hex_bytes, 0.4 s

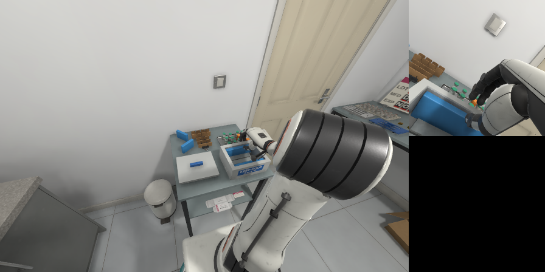R 244 579 605, -16 87 48, -21 -50 84, 28, tips 21 42 177, 34 91 178, 8 91 178, -14 56 91, -31 57 82. Base. Camera 710, 0 65 76, 100 0 0

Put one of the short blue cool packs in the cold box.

AE096884A90D84A6D8C4A80080080080080080080080080080380A8247FF7EF81C800800800
